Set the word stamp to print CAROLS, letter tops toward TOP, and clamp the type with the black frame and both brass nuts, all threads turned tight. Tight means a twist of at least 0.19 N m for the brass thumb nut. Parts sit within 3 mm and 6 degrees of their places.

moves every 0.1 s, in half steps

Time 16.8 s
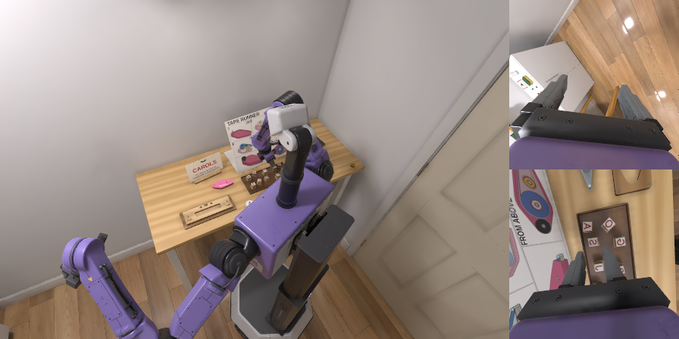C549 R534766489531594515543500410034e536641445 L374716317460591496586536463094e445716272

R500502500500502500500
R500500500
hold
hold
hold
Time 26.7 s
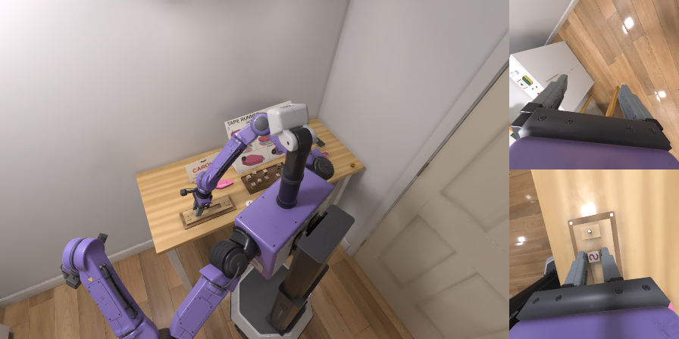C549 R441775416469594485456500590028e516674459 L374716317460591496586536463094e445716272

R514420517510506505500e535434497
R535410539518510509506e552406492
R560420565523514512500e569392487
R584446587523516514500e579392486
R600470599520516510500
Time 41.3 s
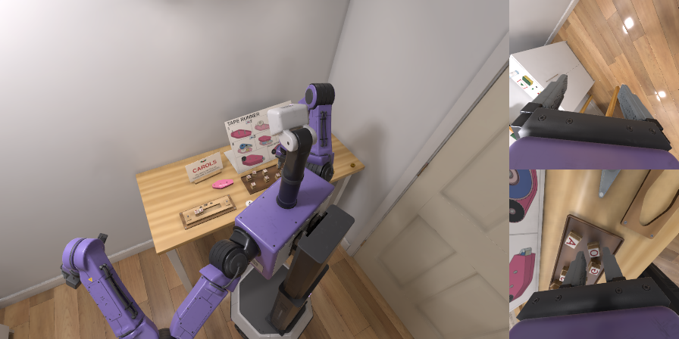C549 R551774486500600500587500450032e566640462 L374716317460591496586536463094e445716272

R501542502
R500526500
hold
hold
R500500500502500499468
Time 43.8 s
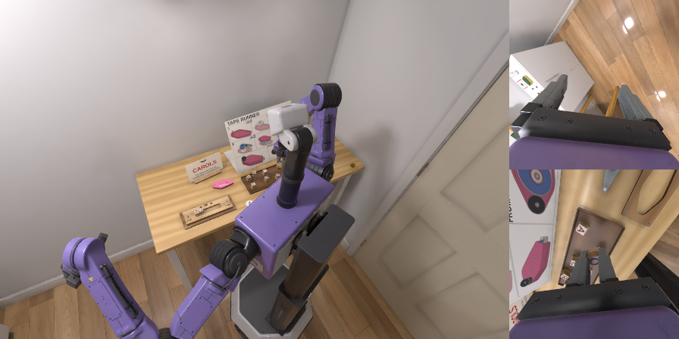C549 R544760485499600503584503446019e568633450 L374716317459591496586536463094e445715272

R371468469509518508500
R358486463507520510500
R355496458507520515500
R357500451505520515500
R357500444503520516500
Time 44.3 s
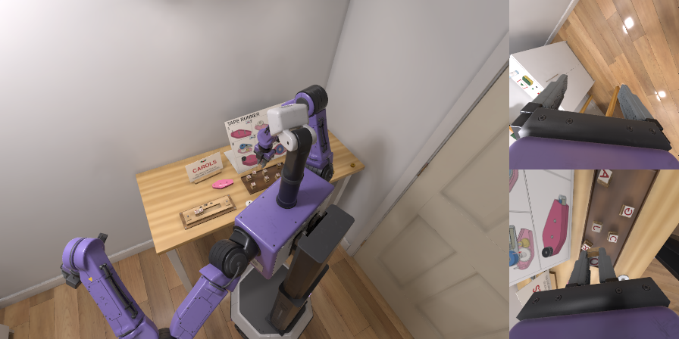C549 R517757478493599509576511435019e554632441 L374716317460591496586536463094e445716272

R361498437498518515500
R363500430495518512500
R367500422493518511500
R377500421492518509500e436518455
R409500438494514506500
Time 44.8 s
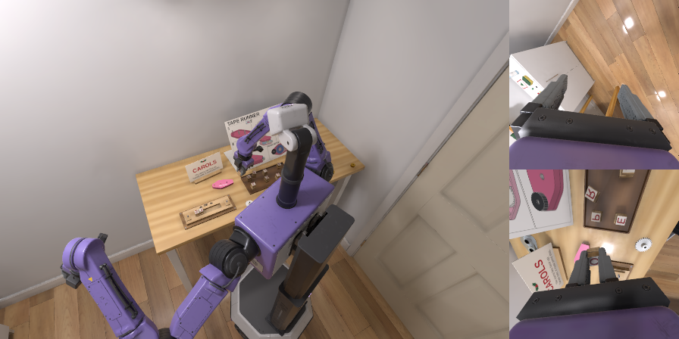C549 R491757464488599508566514426019e540634434 L374716317460591496586536463094e445715272

hold
hold
hold
R500500500
hold
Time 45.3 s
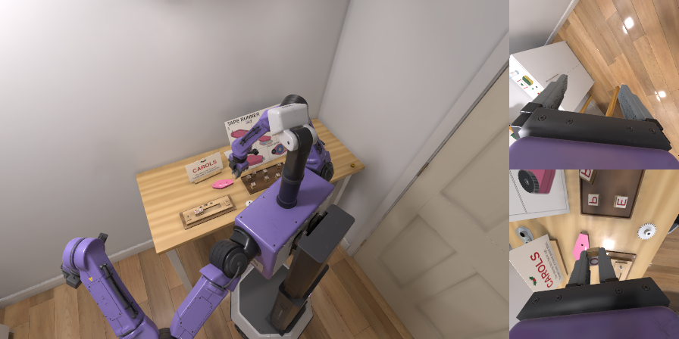C549 R487757461486599507564514424019e537635431 L374716317459591496586536463094e445715272

Re506500513
Re516500531
Re524500551
Re529502560
Re533504565
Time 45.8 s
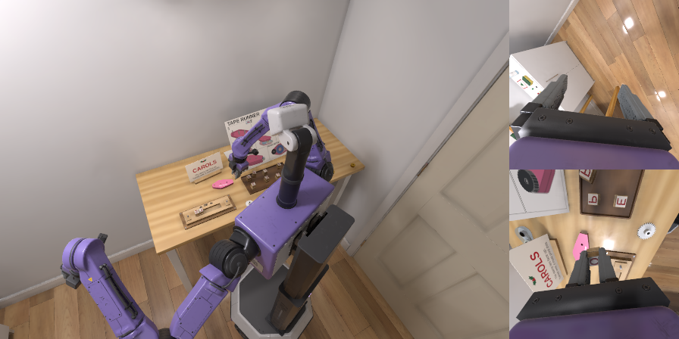C549 R487757460487599507564514424019e540635437 L374716317460591496586536463094e445715272

Re534508567
Re535512571
Re538518574
R501500502e540524580
Re543532585
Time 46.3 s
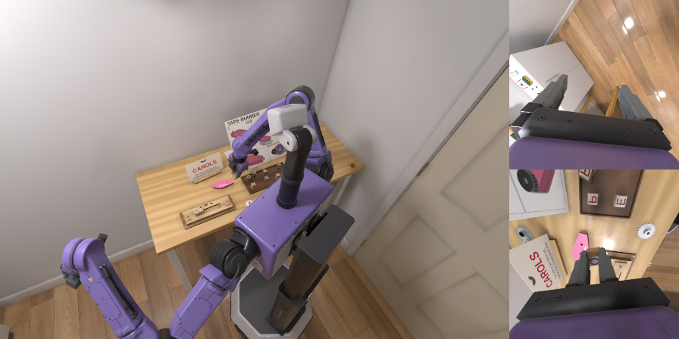C549 R487757460487599507564514425019e547638451 L374716317460591496586536463094e445716272

Re547542590
Re548552594
Re551566595
R496500499501500504500e541558577
R490500495504502507500e520536544
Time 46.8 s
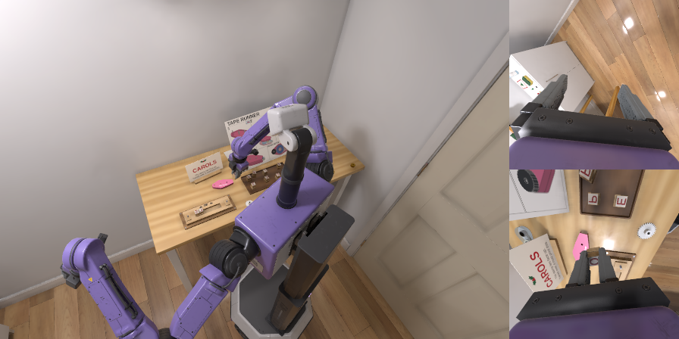C549 R486757460486599507564514425019e557648469 L374716317460591496586536463094e445716272

R478500484509504514500e492504502
R461498468514506523500
R443498451516510531500
R427498435518512536500e416450399
R417498421515514535500e403460386
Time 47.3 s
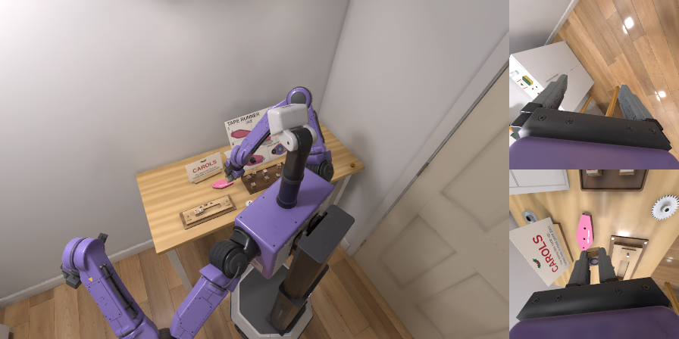C549 R477757453470594518555533423019e549645463 L374716317460591496586536463094e445715272

R410500407509514529500e401480393
R408504401498516515500e406504421
R411508398489516497500e414530460
R422514405479516481500
R436518415475514468500
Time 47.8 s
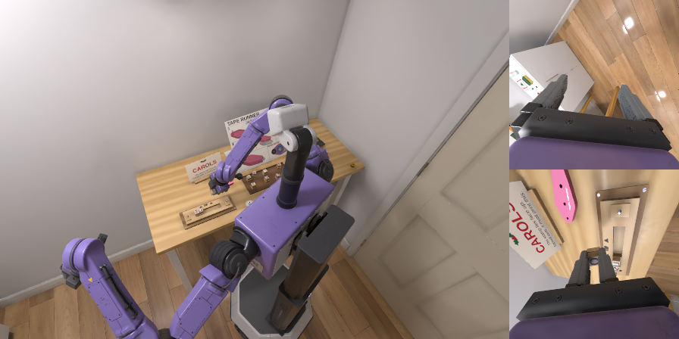C549 R460758434469593519545532417019e531646448 L374716317460591496586536463094e445715272

R450526428472512463500
R461532437473510460500
R473542448473508462500
R484552461477506465500
R493558477481504474500
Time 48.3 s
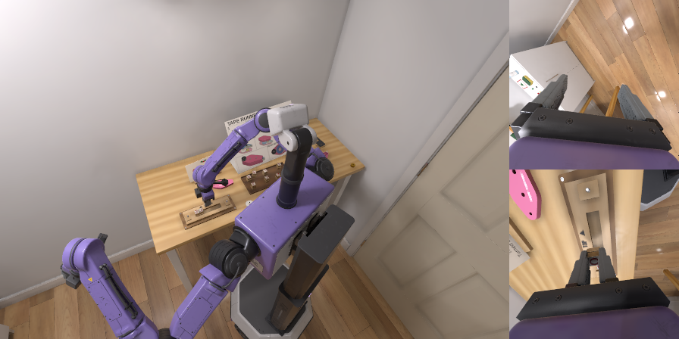C549 R453766423496600503544505410019e518662452 L374716317460591496586536463094e445716272

R496556489
R499542498e483538505
R502524499
hold
hold
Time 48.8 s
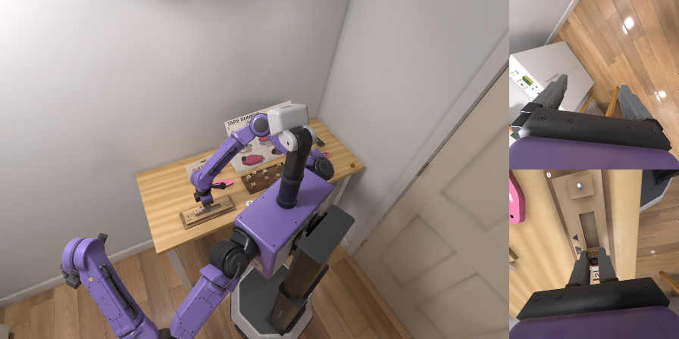C549 R453773422500600500544500410019e514669453 L374716317460591496586536463094e445716272

R500500500
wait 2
Re503522524
Re508546546
Re512572563
R501500502500502500500e514586565
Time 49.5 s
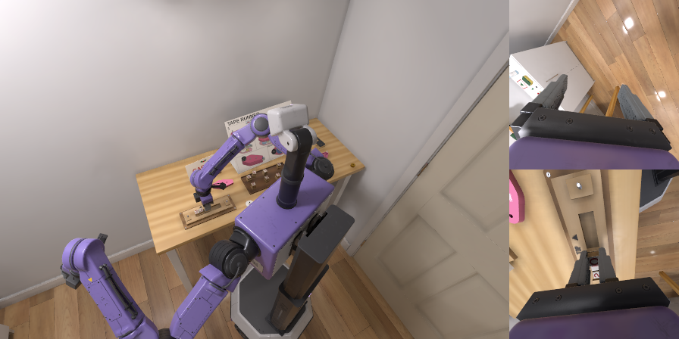C549 R453773422500600500544500410019e515675459 L374716317460591496586536463094e445716272

Re517596562
Re519600553
Re514594538
R499502503
hold
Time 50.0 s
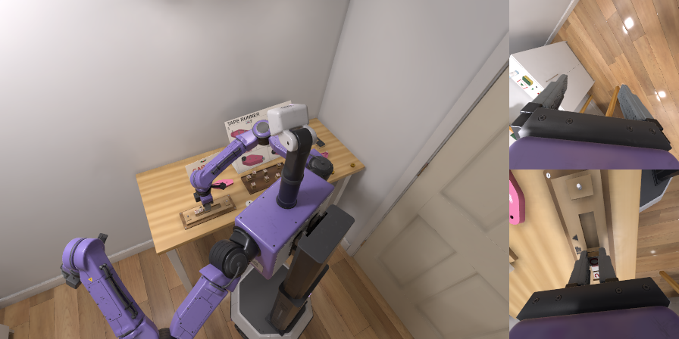C549 R453773422500600500543500410019e518693468 L374716317460591496586536463094e445716272

hold
hold
hold
R499504498
R496508499
R496514499
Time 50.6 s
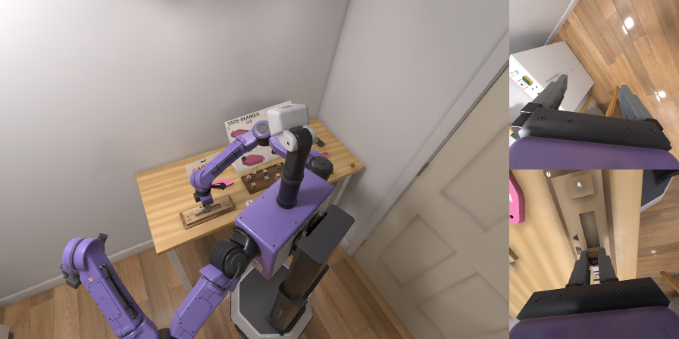C549 R452773422500600500543500410019e518694468 L374716317460591496586536463094e445716272

R496516499
R497518499
R497518499
R498516501
R498512501
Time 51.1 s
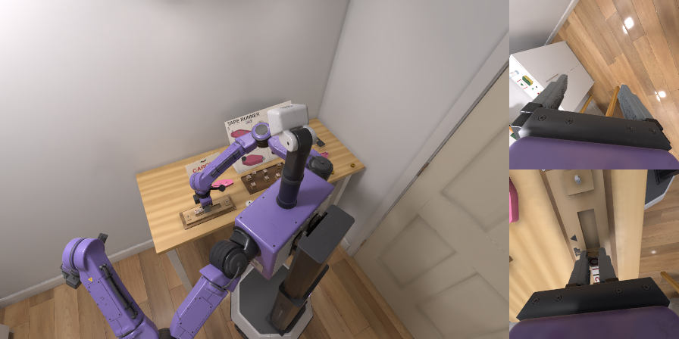C549 R452777422500600500544500410019e517696468 L374716317460591496586536463094e445716272

Re501514502
hold
hold
R500502500
hold
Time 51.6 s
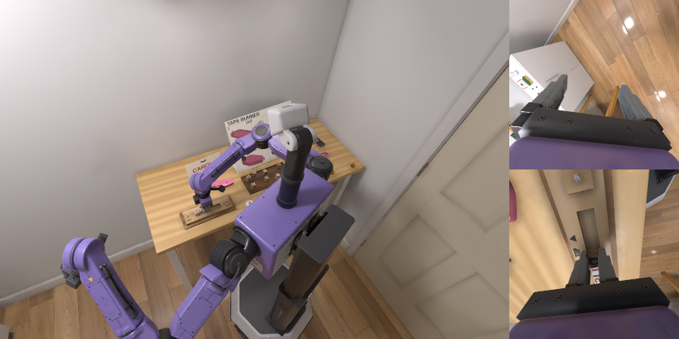C549 R451777422500600500543500410019e517698468 L374716317460591496586536463094e445715272

hold
R500502500500500500510
R500502500500500500509
hold
hold
R500492500
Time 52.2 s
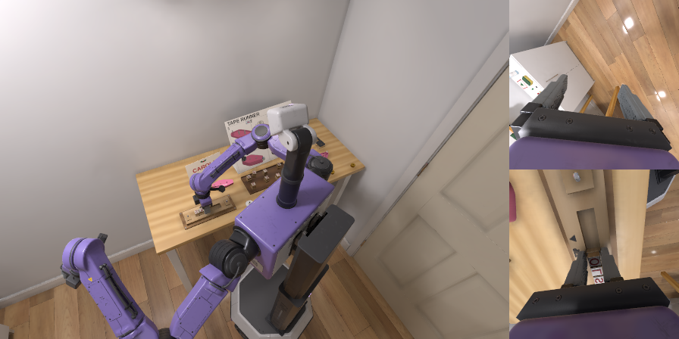C549 R451777422500600500543500410028e517698468 L374716317460591496586536463094e445715272

R500478500
R499460503500502506500
R499442503501504516500
R499432511501506529504
R505428522501508537500e560460550
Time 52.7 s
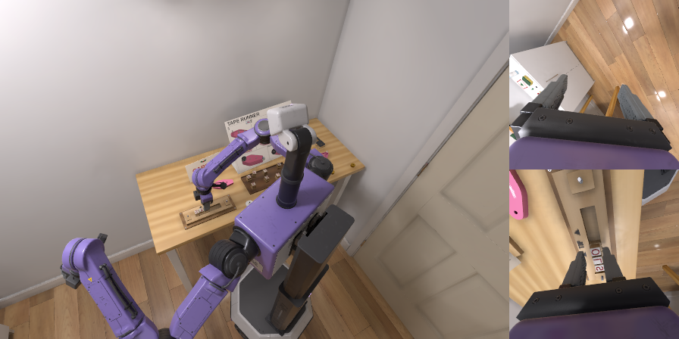C549 R451768423490600501541505409032e520692470 L374716317460591496586536463094e445715272

R516434543503508543500
R529446566504510545500
R544460587507512542500e617486572
R560478603508516533500e626496567
R573490611509516520500e627500557
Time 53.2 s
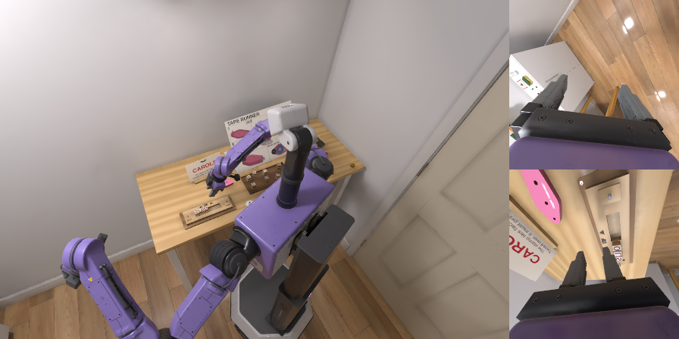C549 R458759437463593506531518407032e540687483 L374716317460591496586536463094e445715272

R582498615509518508500e625498545
R590500612506518500500e623498532
R596500610507518496500e623504524
R601500607506518494500e627506517
R606500603508520491500e626508508
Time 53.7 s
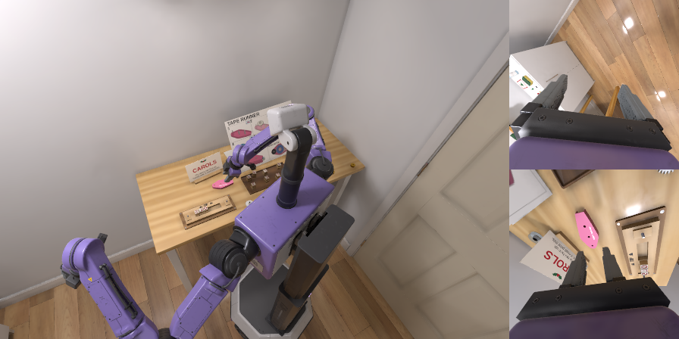C549 R476759459464592515519523405032e565688491 L374716317460591496586536463094e445715272

R612502597504520486500
R619504591497518478500
R618508580490516469500
R612514570482516464500
R597524555477514461500
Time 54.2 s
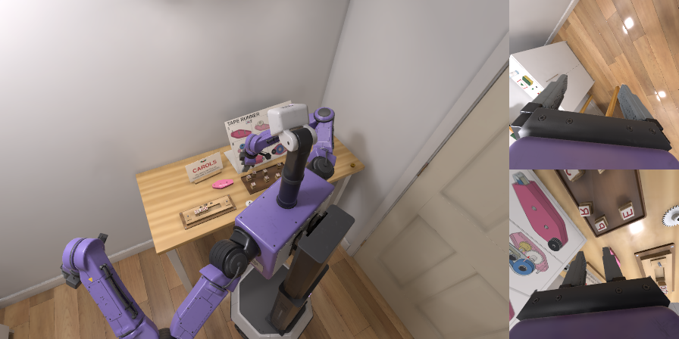C549 R499760476480597514511517402032e588689489 L374716317460591496586536463094e445716272

R580536542473512462500
R559544528475508466500e503514501
R536540516480506475500
R519530507486504483500
R507516502
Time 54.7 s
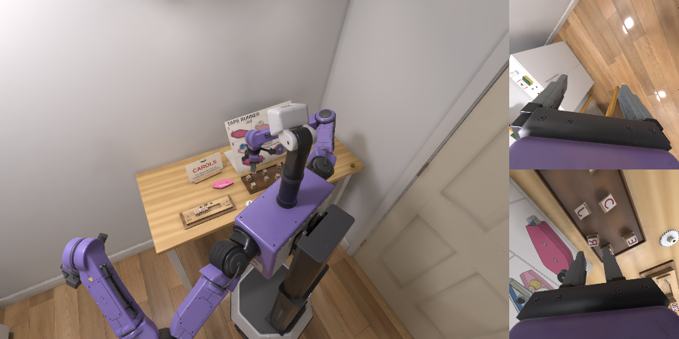C549 R508767481499600501507501400032e590691489 L374716317460591496586536463094e445715272

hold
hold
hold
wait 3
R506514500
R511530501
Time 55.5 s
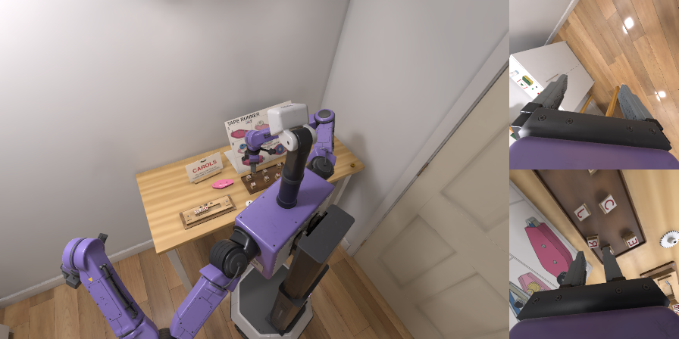C549 R509768481500600500507500400032e590692489 L374716317460591496586536463094e445715272

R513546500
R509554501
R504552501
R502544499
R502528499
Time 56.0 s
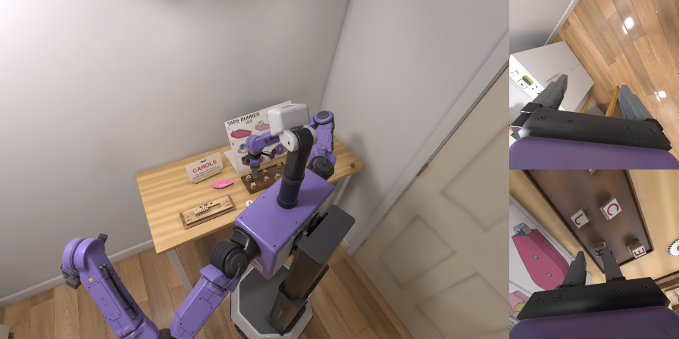C549 R510776481500600500507500400032e589694489 L374716317459591496586536463094e445715272

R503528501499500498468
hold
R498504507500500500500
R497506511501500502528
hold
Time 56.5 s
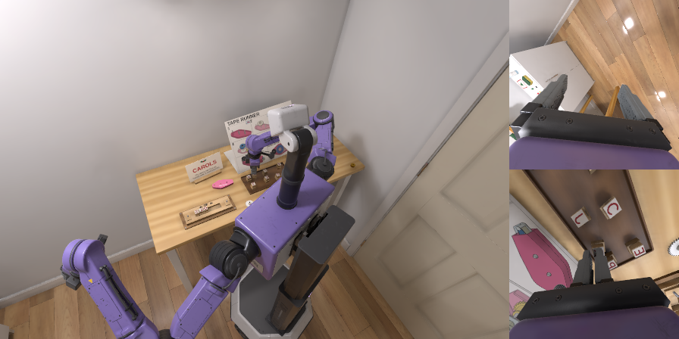C549 R510775481500600500507500400026e589694489 L374716317460591496586536463094e445716272

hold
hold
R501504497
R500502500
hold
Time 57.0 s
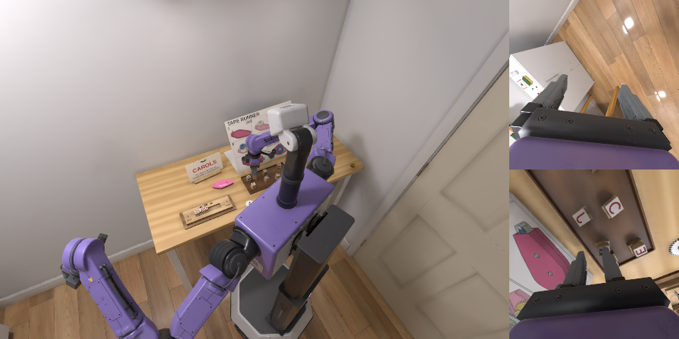C549 R510775481500600500507500400031e589693489 L374716317460591496586536463094e445715272

R501498502
hold
R500494500500500500503
R500486500
R506474494500502500500
R515462483
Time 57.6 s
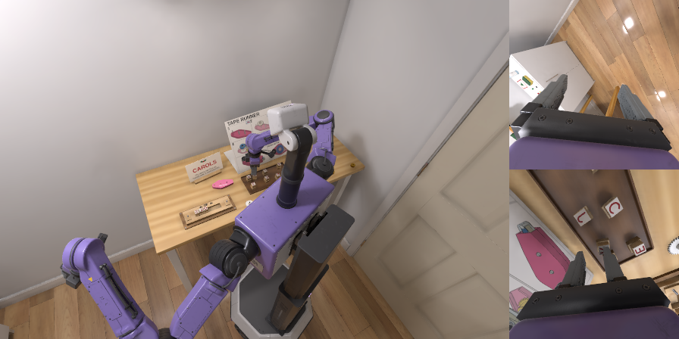C549 R510774481499600500507500400034e590693489 L374716317460591496586536463094e445715272

R521460474502504499500
R521468473
R517480480
R509490489499502498500
hold
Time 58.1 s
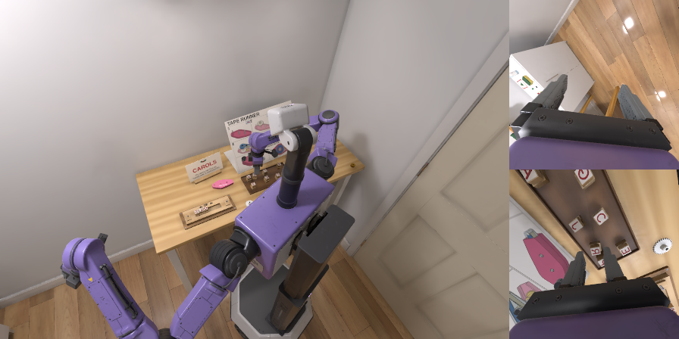C549 R513768477500600501505501400034e594692488 L374716317460591496586536463094e445715272

hold
hold
hold
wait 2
R496508499500500500496
R489518497500498500500
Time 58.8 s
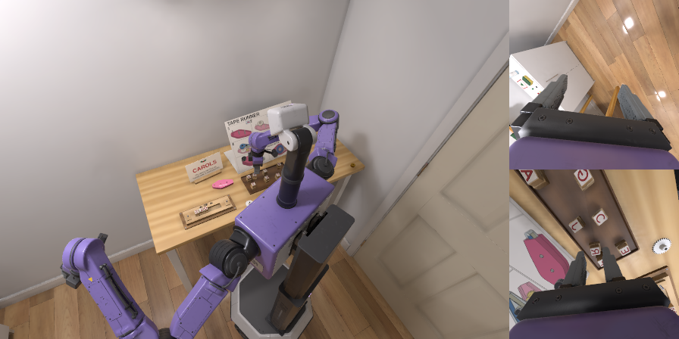C549 R513768477500600500505500400030e594691488 L374716317460591496586536463094e445715272

R484532497
R482544497500496500500
R487546498
R494544500
R498536501
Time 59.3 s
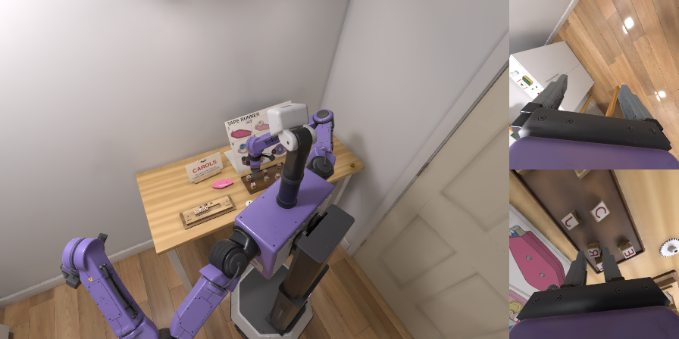C549 R510775477501600500507500400030e588692489 L374716317460591496586536463094e445715272

R500528500e499516503
R500518500e503514501
Re504510501
hold
R500500500500500500470
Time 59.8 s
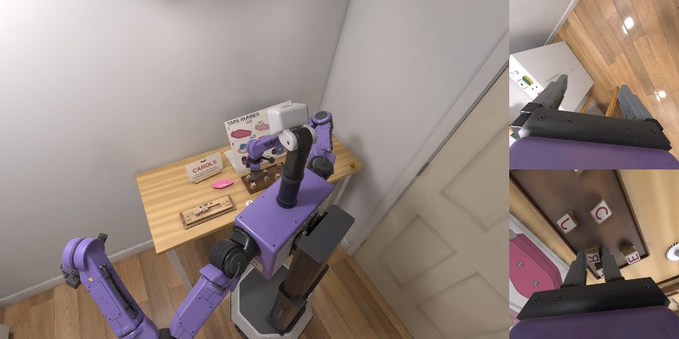C549 R510779477500600500507500400030e588695490 L374716317460591496586536463094e445715272

hold
hold
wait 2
R500490500
R500478500
R500454500
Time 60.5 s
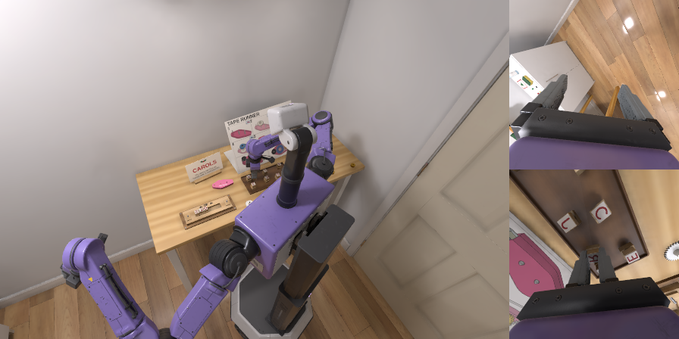C549 R510778477500600500507500400019e588694490 L374716317460591496586536463094e445715272

R500438500
R500438500
R502452499
R500472500
R500486500
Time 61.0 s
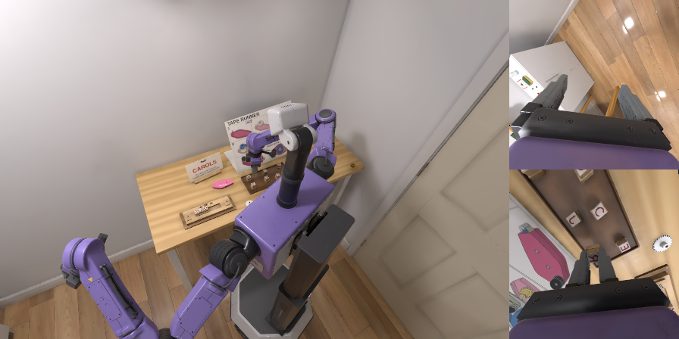C549 R511768477500600500507500400019e591691489 L374716317460591496586536463094e445715272

hold
hold
hold
R500500500500454500500
R500500500500406500500
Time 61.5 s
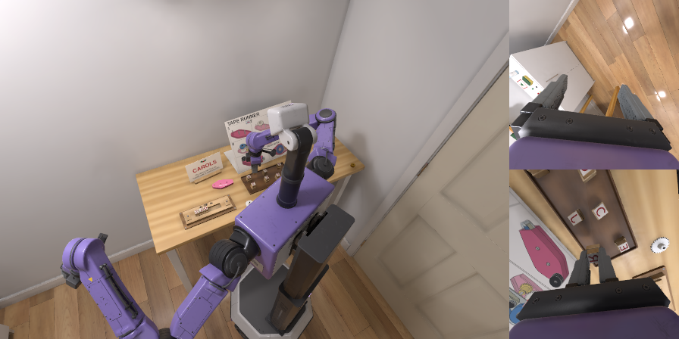C549 R510767477500600500517500401019e591691489 L374716317460591496586536463094e445715272

R500500500500368500500e506514500
R500500500500354500500
R500500500500352500500
R501500502500350500500
R501500502500350500500e506514500
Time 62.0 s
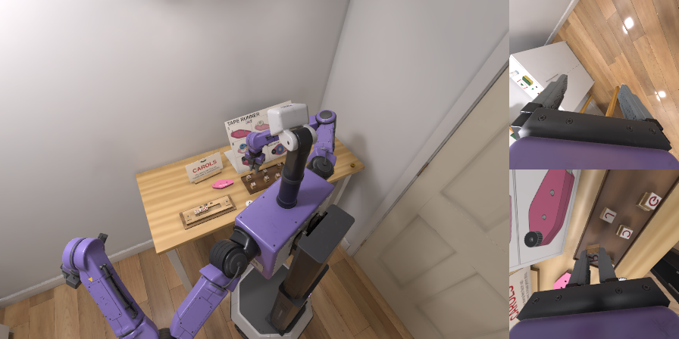C549 R510767477500600500592500460019e591693489 L374716317460591496586536463094e445715272

R500500500500348500500
R500500500500348500500
R500498500500356500500
R498492501503392503500
R497484499506432506500
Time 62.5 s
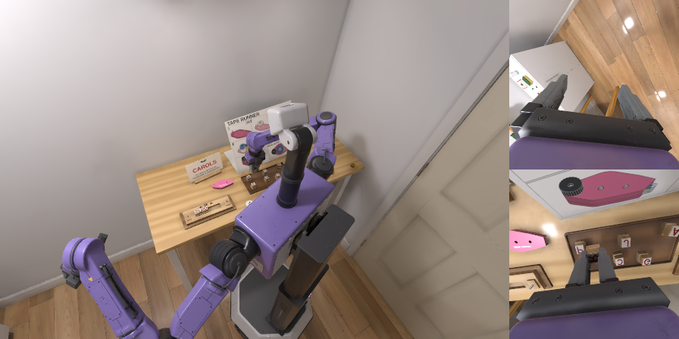C549 R510767477499600501586500551019e592694489 L374716317460591496586536463094e445715272

R491470497512460511500
R481456493517470515500
R464452486521470521500
R449456476522466523500e489500504
R435468466522462523500e471500509
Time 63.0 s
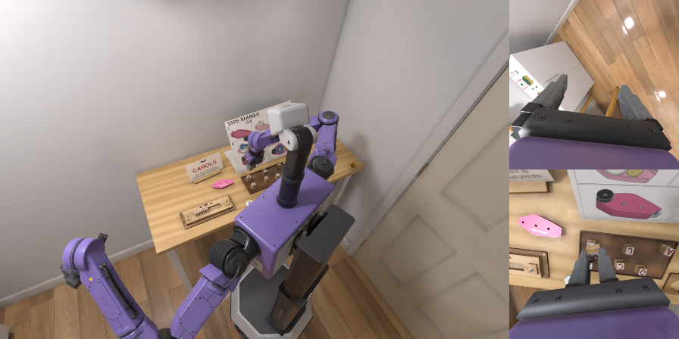C549 R505759474486598511572502570019e593693488 L374716317459591496586536463094e445715272

R426480458522460523500
R418488452519458519500
R416494445515454514500
R414498439511452509500
R414500433508450504500e404500509
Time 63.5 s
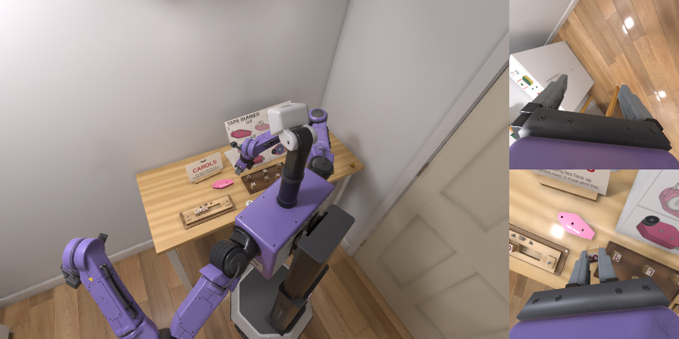C549 R488757464472595516548499588019e581692491 L374716317459591496586536463094e445715272

R415500430507450502500
R418498427506450500500
R422500424506450500500
R424498419506450500500e402498487
R427500416506450500500e405504484
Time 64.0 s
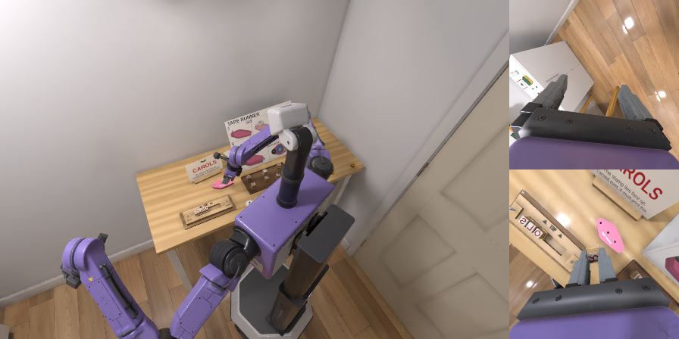C549 R472757449468594510515494599019e561692491 L374716317459591496586536463094e445715272

R431500415508450498500e405508479
R438502417506452492500
R445504419503454484500
R453510425501456477500
R459516429499460471500e406506454
